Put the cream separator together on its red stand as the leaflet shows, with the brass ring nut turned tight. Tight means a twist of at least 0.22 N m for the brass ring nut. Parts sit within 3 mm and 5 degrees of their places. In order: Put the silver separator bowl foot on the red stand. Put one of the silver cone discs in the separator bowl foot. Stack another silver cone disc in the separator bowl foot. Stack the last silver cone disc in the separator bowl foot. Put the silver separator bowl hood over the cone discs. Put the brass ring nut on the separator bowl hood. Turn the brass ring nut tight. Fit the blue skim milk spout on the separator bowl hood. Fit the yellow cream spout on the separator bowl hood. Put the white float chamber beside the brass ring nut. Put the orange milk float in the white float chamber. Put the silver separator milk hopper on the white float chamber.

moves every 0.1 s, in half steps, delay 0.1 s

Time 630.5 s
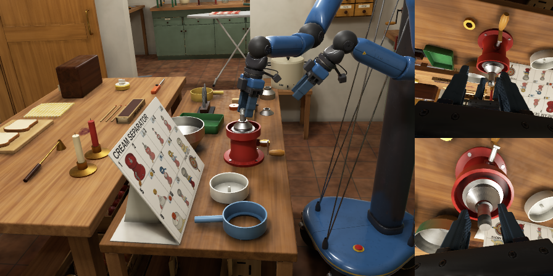C525 R528621561477597490537500407046e598570623 L573609565436576510485500401049e685592563

R516458523500500500509
R519478548500502500500
R522496575500504500500
R526506592500508500500
R528512601500512500500 L501500504
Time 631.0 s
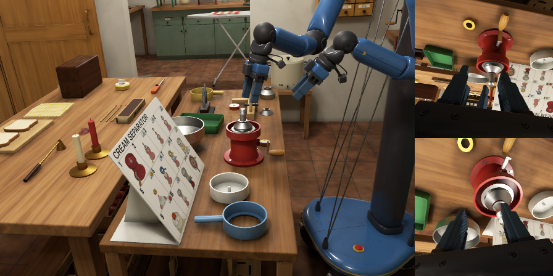C525 R534614574476597490535499406055e604578630 L573609565436576510485500401049e685592563

R529514602502514499500 L499504513
R529516602502516499500 L499510526499502498500
R529518602502516499500 L495520548498508497500
R527520603502516499500 L491530570499516496500
R526520602500518500500 L491532580500524493500
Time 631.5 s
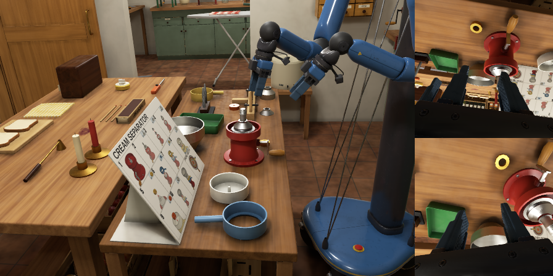C525 R542618603476597494522500402055e616590648 L572613574438577512481500402049e684592560

R526520602500518500500 L492532582497530490500
R526520602502516499500 L494532581496532488500
R528520601503516500500 L495532580496534491500
R528520601501518502500 L496532577496534491500
R528520601500518500500 L495530575496534491500
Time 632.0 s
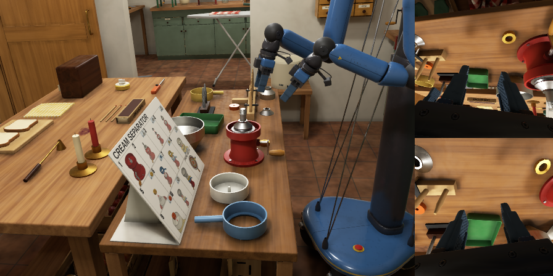C525 R550623631475597498506500400055e631595662 L570622596451583525453499412049e673595557

R528520601502516499500 L496530577495534489500
R526520602502516499500 L496530577493532490500
R526520602501518502500 L495530575493532493500
R528520601501518502500 L495532575493534493500
R526522599502516499500 L496530574493534493500
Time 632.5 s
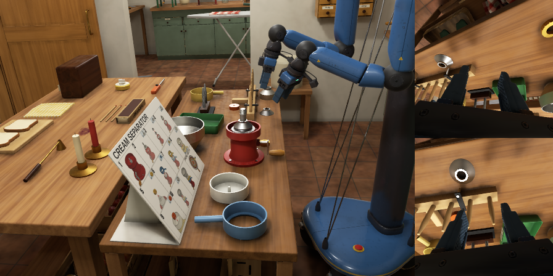C525 R558629660474597502489499401055e646597669 L568631618468589533428499431049e658597561

R525522600502516499500 L495530572493532493500
R526520602503518500500 L492530572493532493500
R526520602503518500500 L493530573491534494500
R526522602502516499500 L495530572489534495500
R528524601502516499500 L495530572489532495500
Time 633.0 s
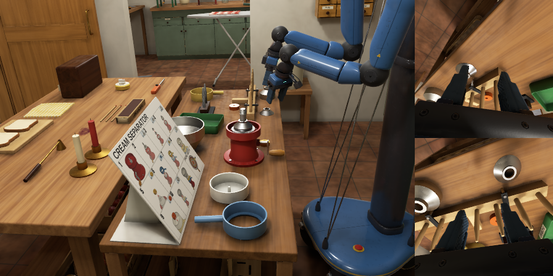C525 R565635688475597506473500404055e655596666 L567640638484593532409499458049e642595572

R528522601501516502500 L493530573489532495500
R525522600501514502500 L492530575490532497500
R523520594502510499500 L491530573493526497500
R520518587502506499500 L491528570494518499500
R514512564 L494520553497510500500
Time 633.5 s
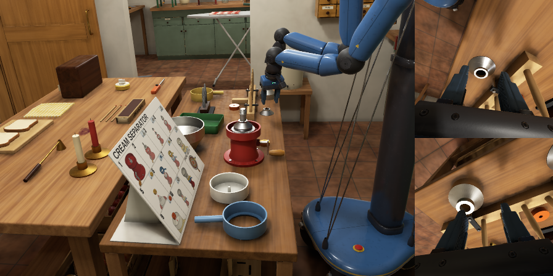C525 R573641715476597509462499408055e652596663 L564649659496596526401500485049e627587588

R509508537 L496512532
R506502518 L499506513
L501500502501500502500
hold
L500500500500500500500
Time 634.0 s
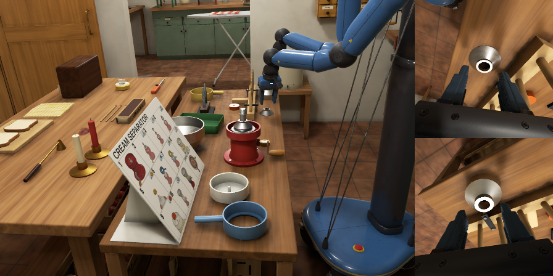C525 R574642722476597510461500408055e648596665 L564651666497597526401500488049e622583595

L500500500
L500502500
L500512503
L499524506
L497534510
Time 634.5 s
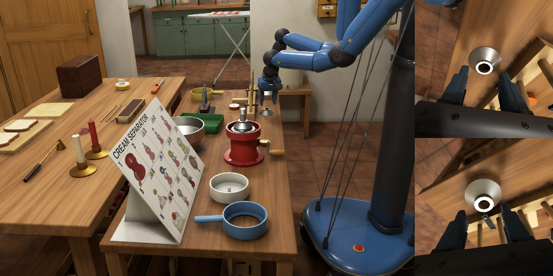C525 R574642722476597510461500408055e648596665 L564654666497597526401500488049e622583596

L497540510
L499530508
L501518504
L501508502
hold
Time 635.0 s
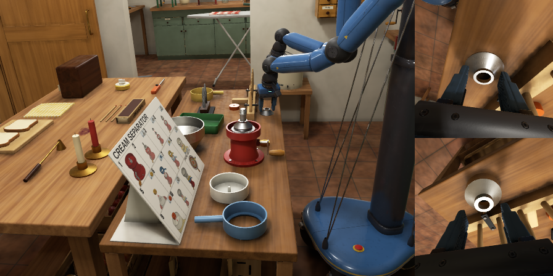C525 R574642722476597510461500408055e648596665 L563662668497597526401500488049e619579599

hold
L500500500499500498460
L500500500499500498460
L498498501500500500460
hold
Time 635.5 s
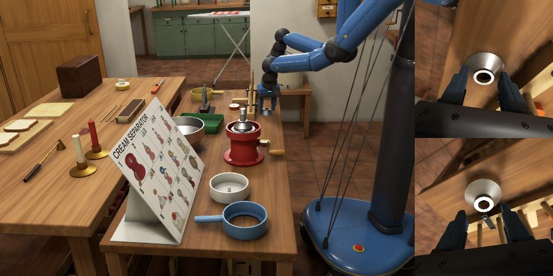C525 R574642722476597510461500408055e648596665 L563662668497597525401500488049e618579600

hold
L502500499500500500462
hold
hold
L502502499
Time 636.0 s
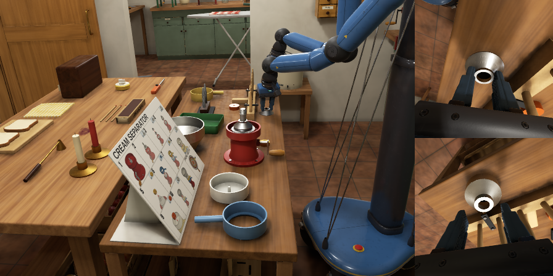C525 R574642722476597510461500408055e648596665 L563661668497597526401500488031e618579600

L502492499
L502474499
L499446498500498500500
L498422494500494500500
L494410482500488500500
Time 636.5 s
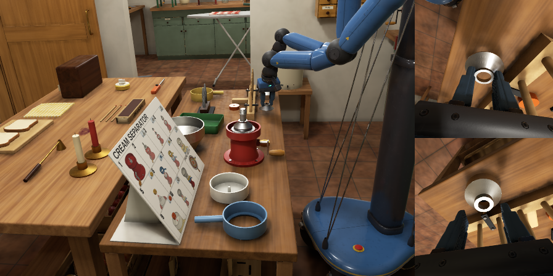C525 R574642722476597510461500408055e648597665 L563652668497597525401500487031e620581598

L489406471500482500500
L484410457500474500500
L479416443499468498500
L476426431499466498500
L473436424500466500500
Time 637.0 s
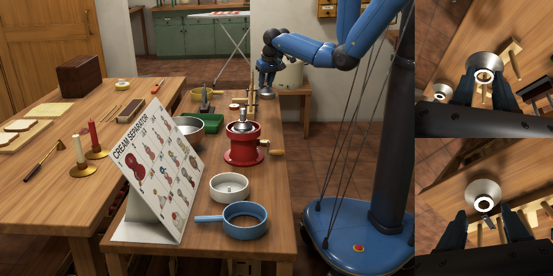C525 R574642722476597510461500408055e648596665 L559628657491597524406500465031e623585591

L470446416500466500500
L468452410497464500500
L468460407497466500500
L467468406500466500500
L466474404500466500500
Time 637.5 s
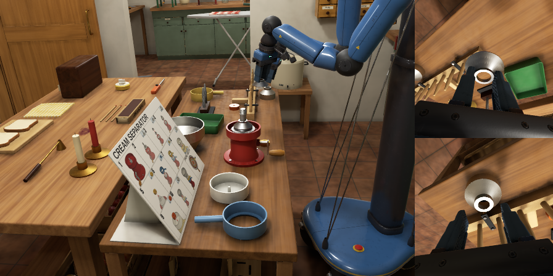C525 R574642722476597510461500408055e648596665 L551614632484597520423500436031e623587583

L468476403500466500500
L466480401498466501500
L466484401498466501500
L468488403500466500500
L469490402500466500500
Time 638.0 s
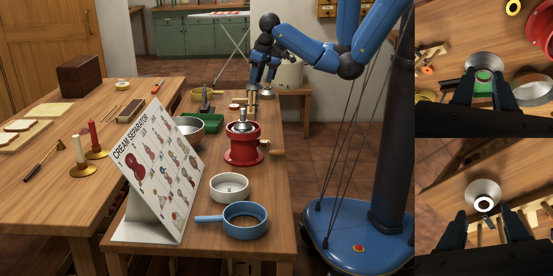C525 R574642722476597510461500408055e648596665 L541609605478597514448500415031e622589575

L468492400497466500500
L466494401497466500500
L466496401500468500500
L468498403500472500500
L471500408498480501500
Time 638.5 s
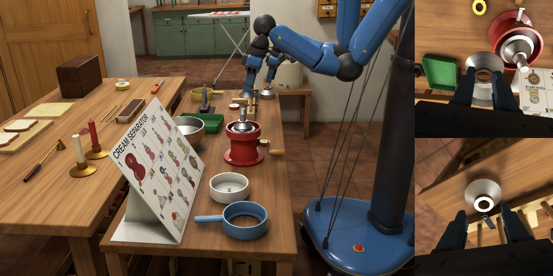C525 R574642722476597510461500408055e648596665 L532607577475597506477500403031e617588567

L474500418498486501500
L483500441498492501500
R500500500 L490500465
L494498485
L498498497500500500500
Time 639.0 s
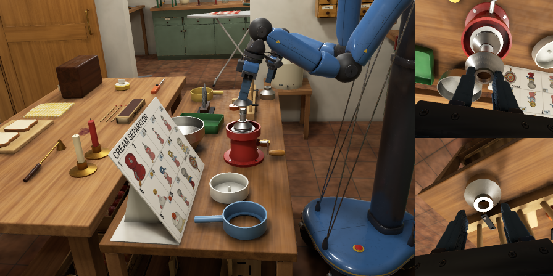C525 R574642722476597510461500408055e648596665 L526608560474597503486499401031e614586561

hold
hold
L501514502503500500500
L501530502
L500544500
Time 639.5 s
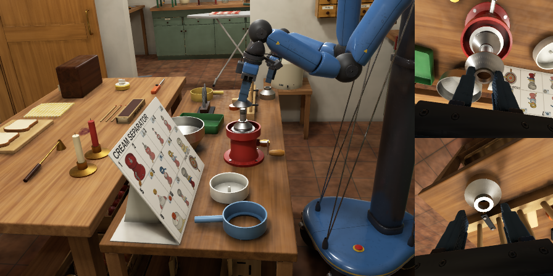C525 R574642722476597510461500408055e648596665 L526610560475597504486500401031e614586560

L500552500
L500552500
L500548500
L503540500
L500530500
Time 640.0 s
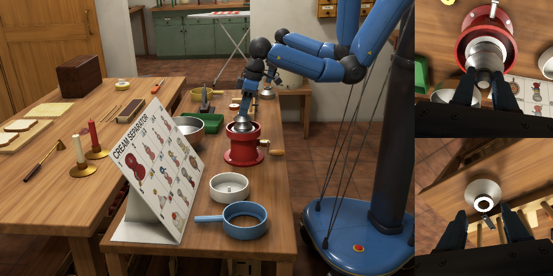C525 R574642722476597510461500408055e648596665 L526623560475597504486500401031e618588560

L500518500
L500512500500500500515
hold
hold
hold
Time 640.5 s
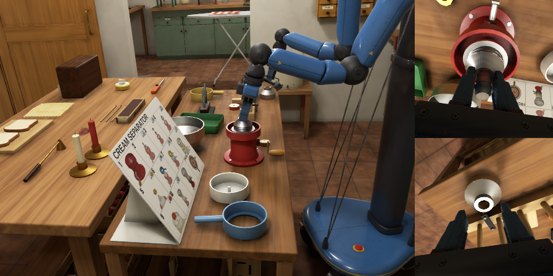C525 R574642722476597510461500408055e648596665 L526627560474597504486500401031e619588560

hold
hold
hold
hold
hold
hold
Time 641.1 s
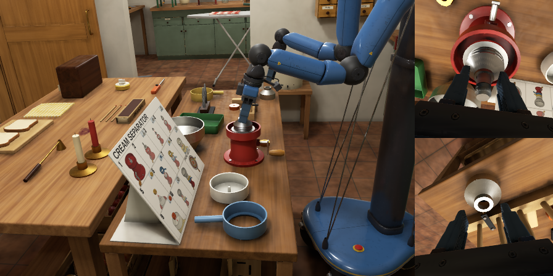C525 R574642722476597510461500408055e648596665 L526628560474597504486500401046e619589560

L500498500
hold
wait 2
R498508501 L504486499
R497518502 L509470499
R492528503 L513452498
